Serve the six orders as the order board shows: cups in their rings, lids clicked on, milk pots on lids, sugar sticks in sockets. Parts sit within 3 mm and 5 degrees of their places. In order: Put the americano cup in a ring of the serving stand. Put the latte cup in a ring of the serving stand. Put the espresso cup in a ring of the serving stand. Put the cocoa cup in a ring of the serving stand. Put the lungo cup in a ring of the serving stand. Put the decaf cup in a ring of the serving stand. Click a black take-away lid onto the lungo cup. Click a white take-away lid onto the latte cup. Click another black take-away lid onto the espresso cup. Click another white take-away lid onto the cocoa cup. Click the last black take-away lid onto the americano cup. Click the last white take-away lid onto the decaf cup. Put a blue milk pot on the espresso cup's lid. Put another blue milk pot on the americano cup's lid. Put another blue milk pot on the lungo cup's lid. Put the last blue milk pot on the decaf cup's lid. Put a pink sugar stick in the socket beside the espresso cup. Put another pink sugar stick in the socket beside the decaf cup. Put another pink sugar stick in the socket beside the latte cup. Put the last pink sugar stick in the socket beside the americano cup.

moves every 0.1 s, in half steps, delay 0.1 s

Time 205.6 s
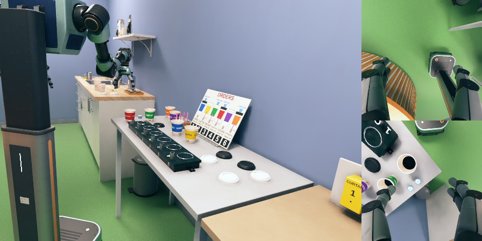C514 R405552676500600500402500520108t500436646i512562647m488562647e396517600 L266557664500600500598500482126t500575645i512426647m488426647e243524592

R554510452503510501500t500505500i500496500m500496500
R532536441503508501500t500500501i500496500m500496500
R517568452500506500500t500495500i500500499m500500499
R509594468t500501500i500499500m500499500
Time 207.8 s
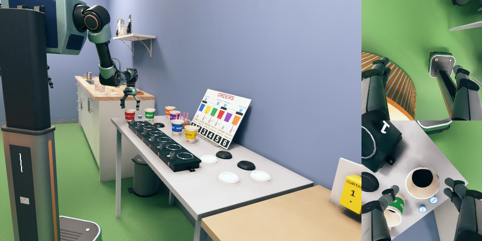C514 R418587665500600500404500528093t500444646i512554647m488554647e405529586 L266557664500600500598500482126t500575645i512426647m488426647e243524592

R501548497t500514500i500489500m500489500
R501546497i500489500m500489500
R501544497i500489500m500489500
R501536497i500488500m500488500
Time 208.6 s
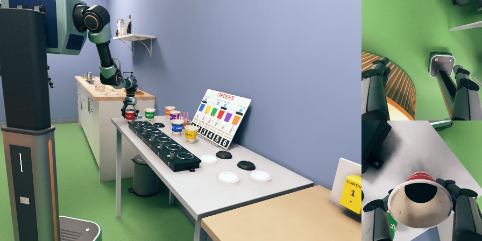C514 R418602665500600500404500528059t500458646i512535647m488535647e406528587 L266557664500600500598500482126t500575645i512426647m488426647e243524592

Rt500504499i500494499m500496499
Ri500494499m500494499
Rt500506499i500494499m500493499
Rt500507499m500493499
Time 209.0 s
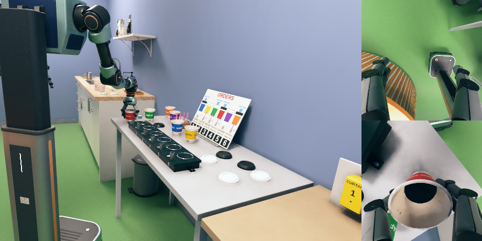C514 R418602664500600500404500528057t500460645i512535646m488534646e406528587 L266557664500600500598500482126t500575645i512426647m488426647e243524592

hold
Ri500495500
R501494497
R501484497
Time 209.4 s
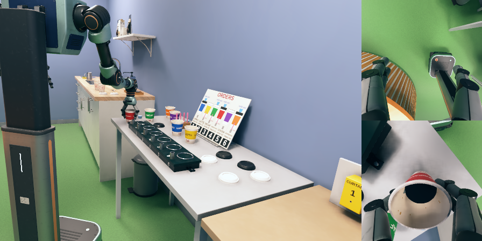C514 R418602664500600500404500528055t500461645i512534646m488533646e406528587 L266557664500600500598500482126t500575645i512426647m488426647e243524592

R501468497
R506438489502502499500
R513416475
R529412449500504500500
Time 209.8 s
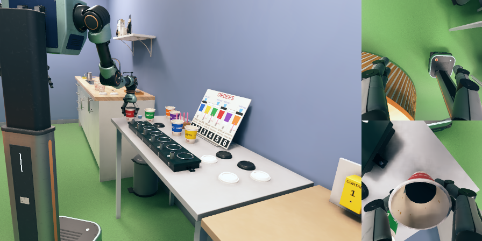C514 R418596664500600500404500528055t500461645i512533647m488533646e406529585 L266557664500600500598500482126t500575645i512426647m488426647e243524592

R541422427498506501500
R554442406498510501500
R558462400498510501500
R555480404498508501500t500507499i500494499
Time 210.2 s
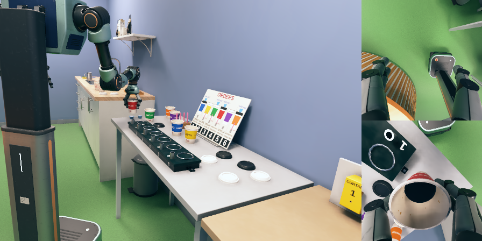C514 R426580651500600501405500532054t500461645i512533647m488532646e411534573 L266557664500600500598500482126t500575645i512426647m488426647e243524592

R546490418498506501500
R530498447
R517498469500504500500
hold
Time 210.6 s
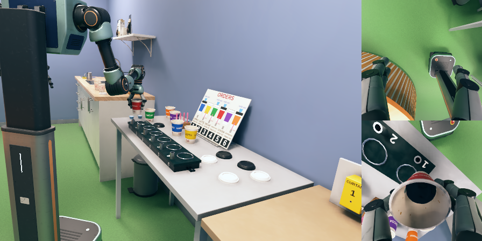C514 R435577635500600500407500537054t500461645i512533647m488532646e423536558 L266557664500600500598500482126t500575645i512426647m488426647e243524592

hold
hold
hold
hold
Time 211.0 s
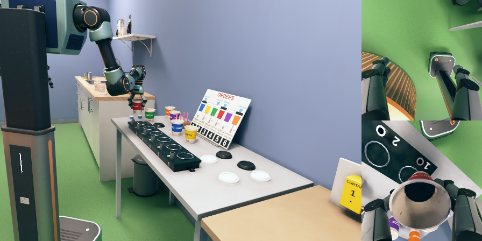C514 R436577634500600501407500538054t500461645i512532646m488532646e424536556 L266557664500600500598500482126t500575645i512426647m488426647e244524592

B496496500
B488488500
R502498495 B478479500
R506498489500500500500 B470471499
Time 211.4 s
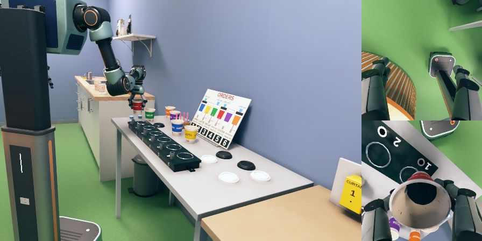C514 R436577632500600500407500538053t500461645i512532646m488532646e426536554 L267558663501600500598499482126t500575645i512426647m488426647e245524590

B463463499
B458458499
B453454499
B451452499
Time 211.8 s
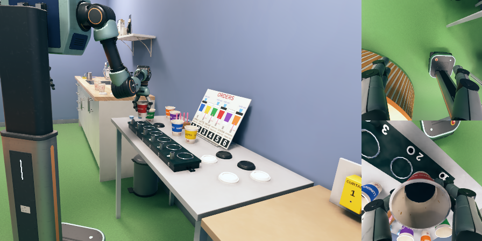C514 R447577617500600500408500538053t500461645i512532646m488532646e437536537 L277557648500600500598500482126t500575645i512426647m488426647e256524573

B452453499
B454454499
B457457499
B462463499
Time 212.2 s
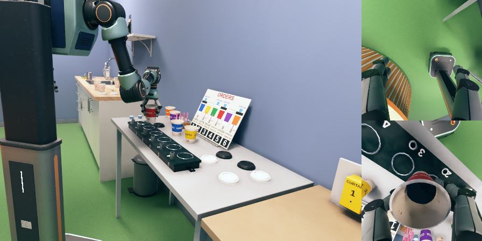C514 R465577591500600500408500538053t500461645i512532646m488532646e452536514 L295557622500600500598500481126t500575645i512426647m488426647e272524550

B468468499
B476476499
B484484500
hold
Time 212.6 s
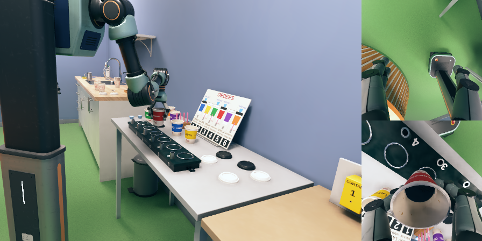C514 R476577574500600500408500539053t500461645i512532646m488532646e463536498 L307557606500600500598500481126t500575645i512426647m488426647e284524535

hold
hold
hold
hold
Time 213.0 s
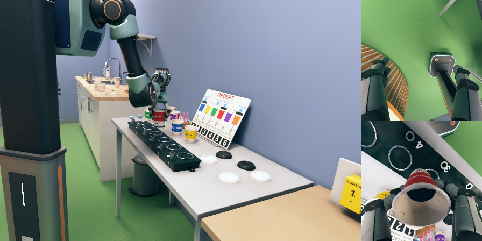C514 R477578573500600500408500539053t500462645i512532646m488531646e464536496 L307557605500600500598500481126t500575645i512426647m488426647e285524533

hold
hold
hold
hold
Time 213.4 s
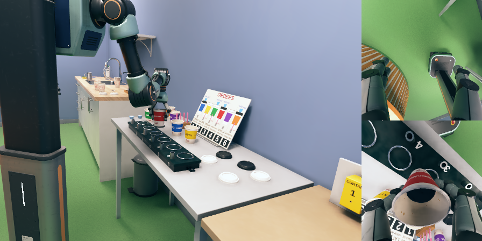C514 R477577573500600500408500539053t500462645i512532646m488531646e464536496 L308557605500600500598500481126t500575645i512426647m488426647e284524533

hold
R506488484
R519480462
R535482433
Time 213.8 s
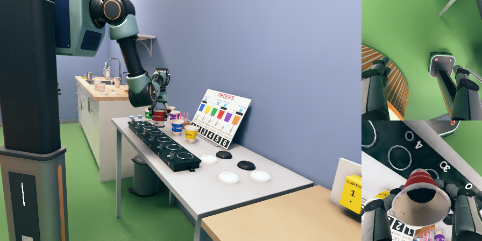C514 R477577572500600500408500539053t500462645i512532646m488531646e465536495 L307557605500600500598500481126t500575645i512426647m488426647e284524533

R544496419
R541520422
R530542442
R518554464498498501500
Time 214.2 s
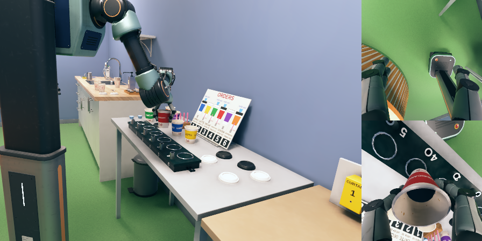C514 R485577558500600500408500538053t500462645i512532646m488531646e479530479 L308557604500600500598500481126t500575645i512426647m488426647e284524533

R508550483
R500530496
R499510498
hold
